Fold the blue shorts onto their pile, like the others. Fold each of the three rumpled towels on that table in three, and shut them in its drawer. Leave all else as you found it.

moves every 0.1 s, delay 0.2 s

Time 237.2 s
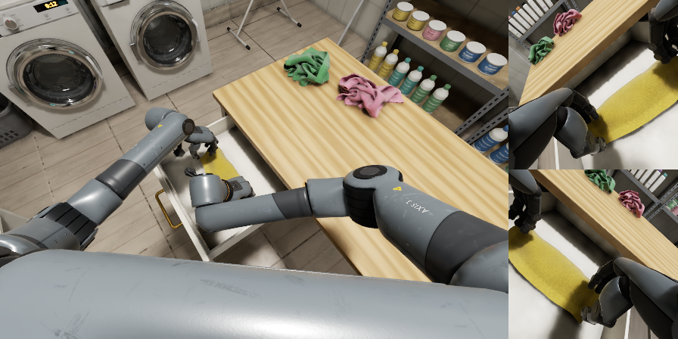C562 R485683319488599492578514560034t517520624i526570625m506572625r485570621e552599287 L457681362488599492415486449035t517480624i526431625m506427625r485429621e415608273 E505562

R498507499498500503500i500495500m500495500r500495500 L500507499498500503500m500505500r500506499
R499508499498500503500t500505500i499494500m500495500r500495500 L499508499498500503500t500493500i499506500m500505500r501506500
R499510499498500503500t500505500i500495500m500495500r500495500 L499510500498500503500t500496500m500505500
R500512499498500503500t500505500i500496500m500495500 L500512500498500503500t500495500i500504500m500506500r500504500
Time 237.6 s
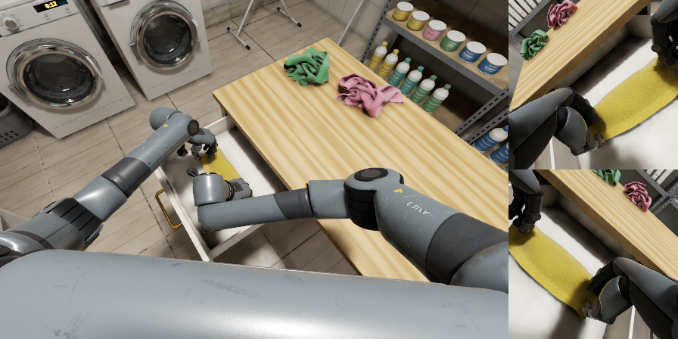C562 R484686318483598489578520560020t517528624i525563625m506565625r486563621e553600286 L457684361483598489416479449021t517473624i525437625m506434625r486437621e417608275 E505562

R499514499498500503500t500505500m500496500 L500514500t500495500m500505500
R500516500t500505499i500496499m500499500 L500516499499500501500t500495500
R500514500t501509497i499493498m500497499r501494500e494502498 L500514500500500501500t500494498i500505498m500502499r500505500
R500511500t500501500i500500499m500499500r500499500e494501499 L500511500t500498500i500500499m500501500r500499500
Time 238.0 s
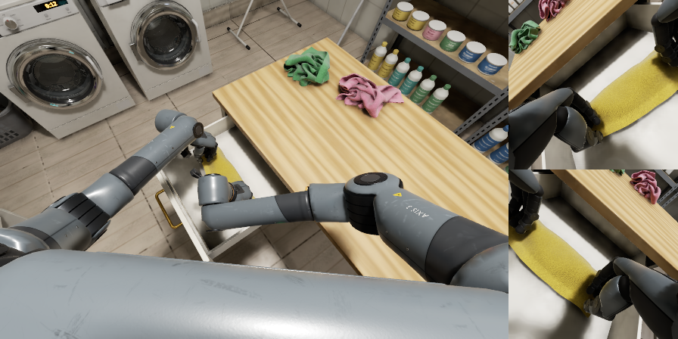C562 R483691318479597486577526559009t517533624i524558625m506559625r486558621e553602285 L457689361479597486417475450010t517468624i524442625m506441625r486442621e420608278 E505562

R500506500i500502501r500501500 L500506499i500499500r500499500
Rr500503500 L500502499
Ri500502501
L500501500
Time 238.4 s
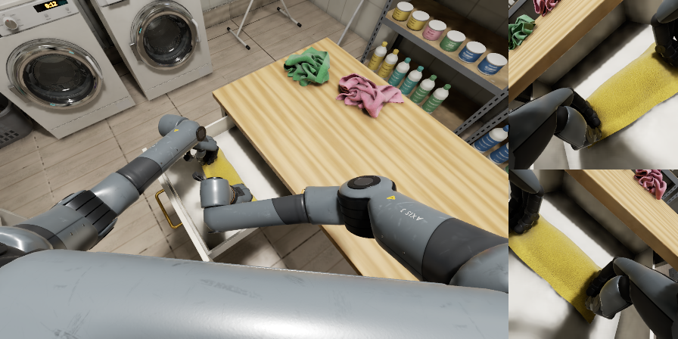C562 R483696318478597485577526559003t517537623i524556624m506557624r487556621e550602284 L457694361478597486417474450004t517464623i524444624m506442625r487443621e422609279 E505562

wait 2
Ri500501500
R500501500
L499501500
hold
Ri500501500 L500501500
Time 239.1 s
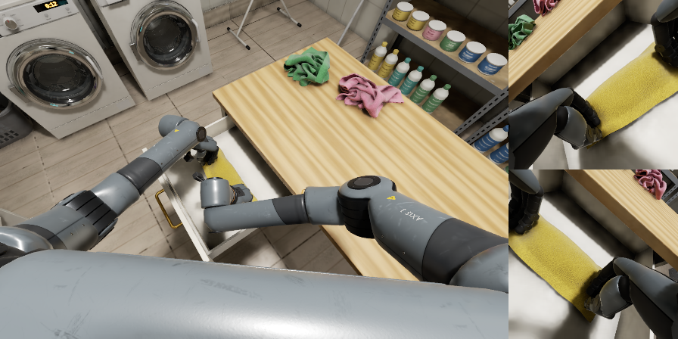C562 R483696318479597485577526559005t517536624i524557625m506557624r486558621e550602284 L457694361478597486417474450005t517464624i524442625m506443625r486442621e422609279 E505562

R499501500 L500501499
R496501498 L497501497m500500499
R493501495m500501501 L492501495
R491500494 L490500494
